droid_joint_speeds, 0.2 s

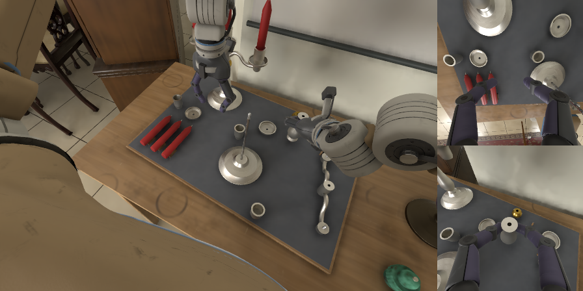R joints 89 4 -99 95 -50 -49 -131, 503 48 121, 70 36 -62, 45 -89 -1, 18, tips 0 -19 145, 0 15 146. L joints 120 32 -120 101 -71 21 -113, 411 271 140, 0 0 -100, 0 -100 0, 46, tips 0 32 146, 0 -31 146. Torso joints 450. Base. Head 33 56. Camera 87 40 527, 47 30 -83, 54 -84 0

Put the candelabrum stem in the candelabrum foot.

[0.35, 0.00, 0.40, 0.36, -0.60, 0.34, 0.29, 0.98, 0.000, 0.000, 0.000, 0.000, 0.000, 0.000, 0.00, 0.00, 0.00, 0.00, 0.00, 0.00, 0.00, 0.63, 0.000, 0.000, 0.000, 0.000, 0.000, 0.000, 0.000, 0.000, 0.000, 0.00, 0.00, 0.00]
